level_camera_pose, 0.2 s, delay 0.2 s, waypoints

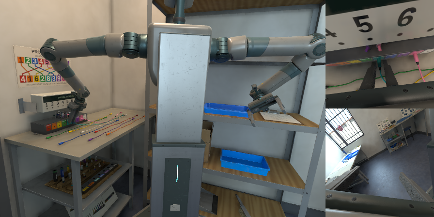R 508 188 804, -25 33 -91, -69 60 41, 128. L -666 382 1258, -45 88 16, 34 0 94, 22. Base. Camera 1235, 1 20 98, 100 -4 0
R627547451475533409431560541128 L334596564455588516534500594022 B500500500

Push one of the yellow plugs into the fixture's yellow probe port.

L338587561452587508516500599022
